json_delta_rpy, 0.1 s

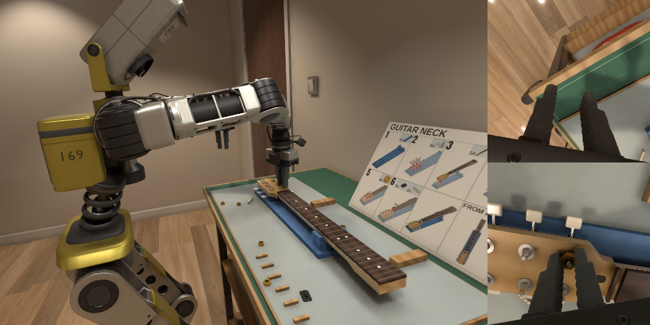R 519 -10 76, 0 0 -100, 26 -97 0, 13. L 438 346 165, 0 1 -100, 60 -80 0, 25. Base. Camera 39 -797 402, 38 89 -26, 91 -41 -8

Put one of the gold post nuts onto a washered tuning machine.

{"right": {"rotation": {"roll": 0.2, "pitch": 0.1, "yaw": -12.0}, "grip": 0.00}}
